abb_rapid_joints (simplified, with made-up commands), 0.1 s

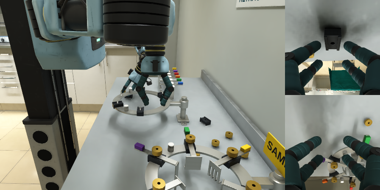R joints 95 49 -99 137 -93 94 -91, 311 -160 199, 0 -18 -98, 100 -2 1, 34, tips 18 -25 131, 19 25 131, -19 25 131, -19 -25 131. L joints 81 76 -127 127 -99 79 -47, 176 311 39, -52 9 -85, -16 -99 0, 36, tips 18 26 131, 19 -26 131, -19 -25 131, -19 25 131. Torso joints 770. Base. Camera 289 -721 452, -2 92 -39, 100 2 0
T_ROB_R: MoveAbsJ [94.9,48.6,-99.5,137.3,-92.6,93.7,-90.5], v10, fine, tool0;
T_ROB_R: g_MoveTo 34.3;
T_ROB_R: Set_thumb [18.2,-25.2,131.4];
T_ROB_R: Set_index [18.6,25.2,131.1];
T_ROB_R: Set_middle [-18.6,25.2,131.5];
T_ROB_R: Set_ring [-18.6,-24.7,130.8];
T_ROB_L: MoveAbsJ [80.6,76.2,-126.8,127.2,-98.7,78.7,-47.1], v10, fine, tool0;
T_ROB_L: g_MoveTo 35.7;
T_ROB_L: Set_thumb [18.4,25.6,131.3];
T_ROB_L: Set_index [18.6,-26.3,131.1];
T_ROB_L: Set_middle [-18.6,-25.3,130.6];
T_ROB_L: Set_ring [-18.6,25.4,130.7];
Set_torso [770.0];
Set_base [0.0,0.0,0.0];

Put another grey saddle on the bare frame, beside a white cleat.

T_ROB_R: g_MoveTo 34.7;
T_ROB_R: Set_index [18.6,25.3,131.1];
T_ROB_R: Set_middle [-18.6,25.0,131.5];
T_ROB_R: Set_ring [-18.6,-24.3,130.8];
T_ROB_L: MoveAbsJ [79.3,75.8,-127.5,126.7,-100.0,77.1,-46.7], v60, fine, tool0;
T_ROB_L: g_MoveTo 15.5;
T_ROB_L: Set_thumb [18.4,12.6,131.3];
T_ROB_L: Set_index [18.6,-14.3,131.1];
T_ROB_L: Set_middle [-18.6,-14.3,130.6];
T_ROB_L: Set_ring [-18.6,14.4,130.7];
